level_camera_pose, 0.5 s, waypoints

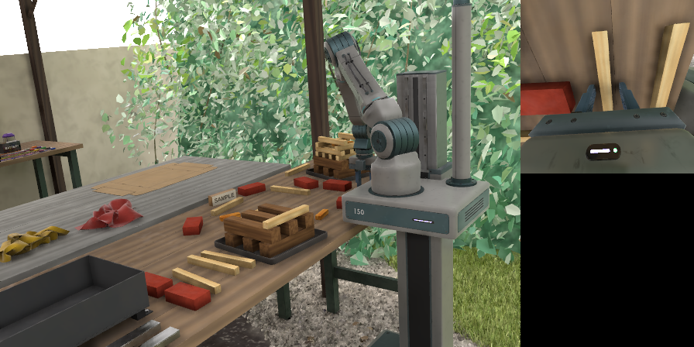R 356 567 1952, -1 100 -1, 79 0 -61, 44. Base. Camera 585, -2 24 97, 100 9 0
R589642738499600499579500439044 B500500500

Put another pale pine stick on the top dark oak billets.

R589642738499600499579500439012
